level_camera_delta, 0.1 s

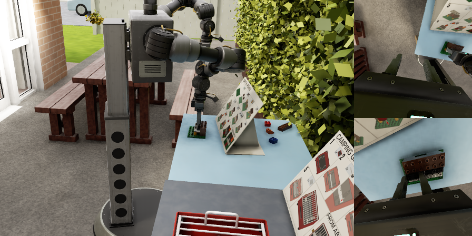R 140 740 1678, 0 100 0, -13 0 -99, 31. L 179 486 1942, 0 100 0, -13 0 -99, 57. Base. Camera 804, 1 40 92, 100 -3 0

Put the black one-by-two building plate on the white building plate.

R501501500500500500469 L500500500500500500500 B500500500
